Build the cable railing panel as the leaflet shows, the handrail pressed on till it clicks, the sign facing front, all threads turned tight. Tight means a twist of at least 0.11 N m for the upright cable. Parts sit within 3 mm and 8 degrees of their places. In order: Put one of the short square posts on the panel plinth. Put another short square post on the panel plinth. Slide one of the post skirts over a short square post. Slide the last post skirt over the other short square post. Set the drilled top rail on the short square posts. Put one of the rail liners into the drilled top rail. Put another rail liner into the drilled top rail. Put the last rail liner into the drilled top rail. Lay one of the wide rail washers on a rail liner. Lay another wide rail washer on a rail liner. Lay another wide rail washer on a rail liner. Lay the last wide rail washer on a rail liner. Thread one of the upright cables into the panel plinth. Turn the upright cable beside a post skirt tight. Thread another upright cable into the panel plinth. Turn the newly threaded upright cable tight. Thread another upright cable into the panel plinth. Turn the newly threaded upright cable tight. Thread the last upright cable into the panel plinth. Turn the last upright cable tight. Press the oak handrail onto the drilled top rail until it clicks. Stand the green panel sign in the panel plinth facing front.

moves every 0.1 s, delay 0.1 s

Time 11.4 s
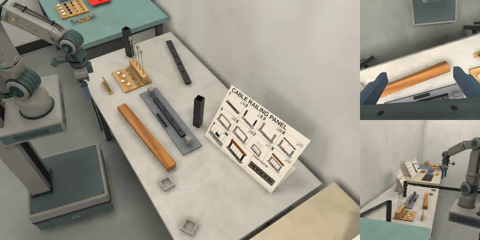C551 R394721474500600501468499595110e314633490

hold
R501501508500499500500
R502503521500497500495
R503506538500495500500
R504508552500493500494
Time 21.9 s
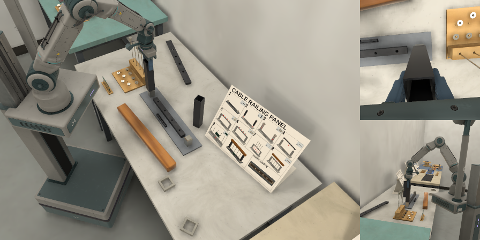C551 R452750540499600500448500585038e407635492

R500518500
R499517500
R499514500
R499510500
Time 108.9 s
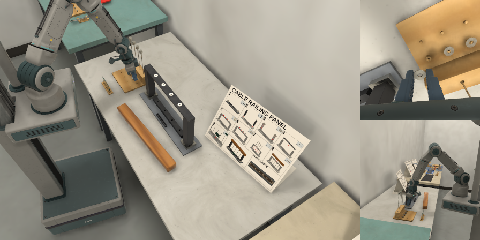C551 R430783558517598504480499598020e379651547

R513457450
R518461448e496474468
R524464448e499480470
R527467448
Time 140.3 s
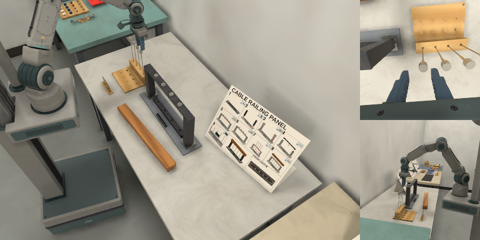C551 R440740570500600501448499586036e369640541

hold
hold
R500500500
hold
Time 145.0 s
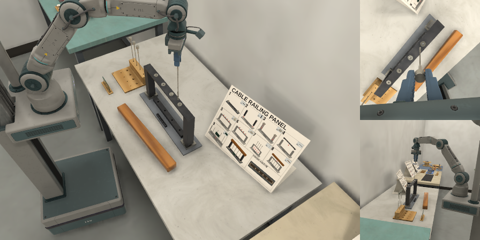C551 R491691479500600500479500402016e404638485

R505506490e506504490
R504507493e504503493
R501504498
R500501500
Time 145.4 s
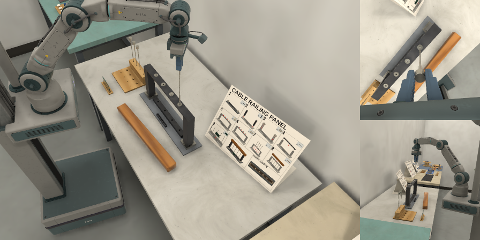C551 R493693476499600501479500402016e406639482

hold
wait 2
R500500500
R500502500
R500504500
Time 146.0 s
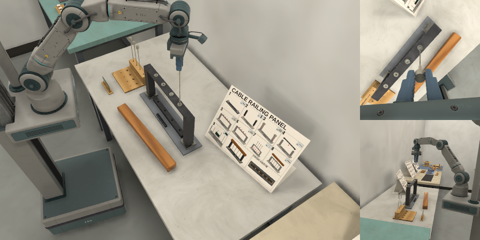C551 R493693476500600500479500402016e406639482

R500505500
R500505500
R500505500
R500505500
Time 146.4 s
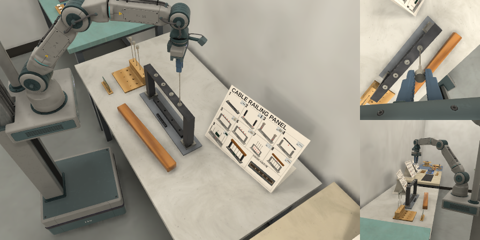C551 R493696476500600500479500402016e406639482

hold
hold
hold
R499510500
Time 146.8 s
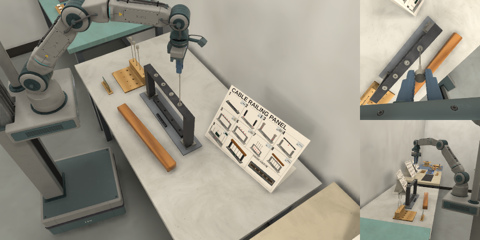C551 R493697476500600500479500402016e406639482

R499521500
R500529500
R501532500
R500539499
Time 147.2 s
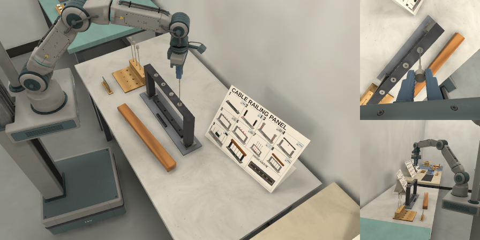C551 R493706476500600500479500402016e406639482

R500545500
R500549500e509508494
R500548500e510510487
R499540499501500500500e509510484
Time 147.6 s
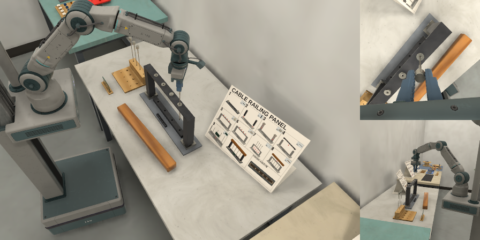C551 R493725476499600500479500402016e409642481

R500530500e507508487
R500516501e504504492
hold
R500500500
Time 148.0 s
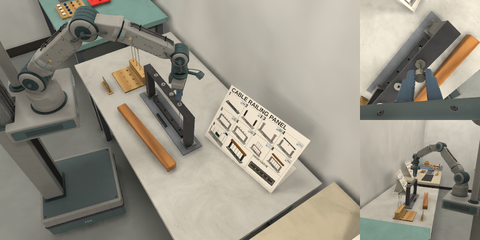C551 R493736476499600501479501402016e412645476

hold
R500501500
R499506500
R499511500499500500500e502504496
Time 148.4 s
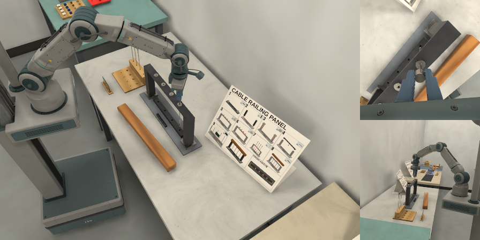C551 R493736476499600501479501402016e412645475

R500514500e504505493
R500514499e504505494
R500509500
R500504500
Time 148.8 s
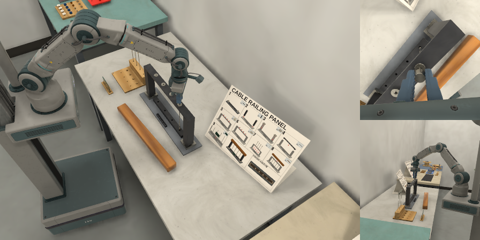C551 R492742475499600500479500402016e413647473

hold
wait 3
R499501500
R499503500
R500504500
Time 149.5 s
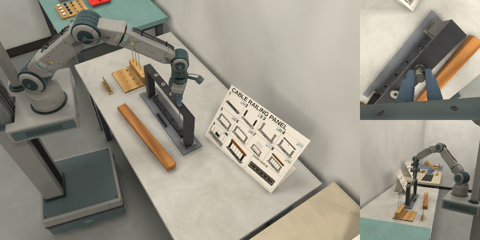C551 R492742475499600500479500402016e414647473

R500505500
R500505500
R500504500
R500504501
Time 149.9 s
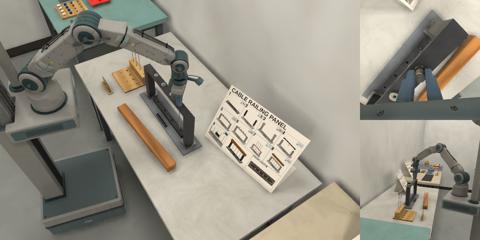C551 R492744475499600500478500402016e414648473

R500504501
R500500500
hold
hold
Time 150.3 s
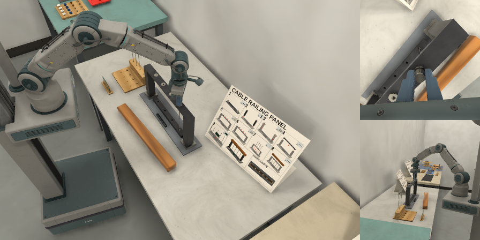C551 R492745475499600500479500402016e414648473

hold
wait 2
R500500501500522500500
R500500501500543500500
R500500501500553500500
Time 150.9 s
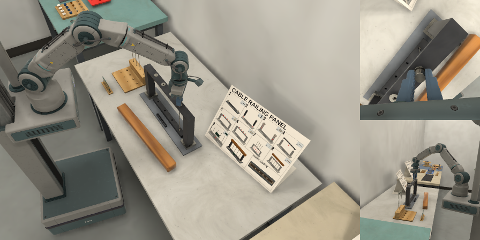C551 R492745475499600500468500405016e414648474

R500500501500554500500
R500500501500555500500
R500500501500555500500
R500500501500554499500
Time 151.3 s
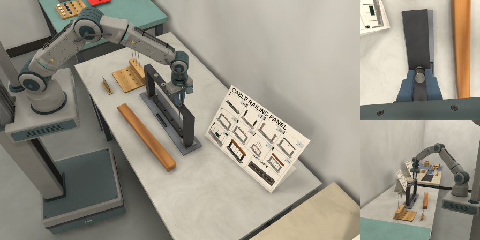C551 R493745475499600500411499455016e415648480

R500500501500554499500e501501518
R501500501500554500500
R501500501500554500500
R501500500500554500500
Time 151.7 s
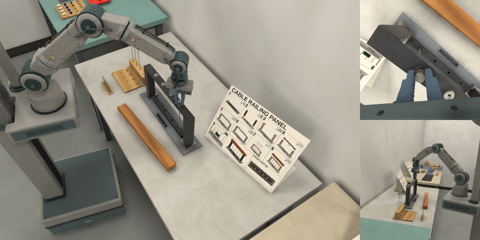C551 R493745475500600501405500532016e415649487

R501500500500555500500
R501500500500555500500
R501500500500554500500
R501500500500554500500e502506518
